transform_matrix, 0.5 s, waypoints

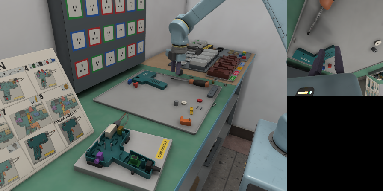R 548 -147 83, 0 0 -100, -85 53 0, 27. Base. Camera 200 674 414, 48 -75 -46, -84 -55 1
matrix: -0.531 -0.848 -0.003 0.548 -0.848 0.531 0.005 -0.147 -0.002 0.005 -1.000 0.083; gripper: 0.027
base: 0.000 0.000 0.000

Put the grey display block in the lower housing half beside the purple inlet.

matrix: -0.369 -0.930 -0.003 0.584 -0.930 0.369 0.005 -0.293 -0.003 0.004 -1.000 0.064
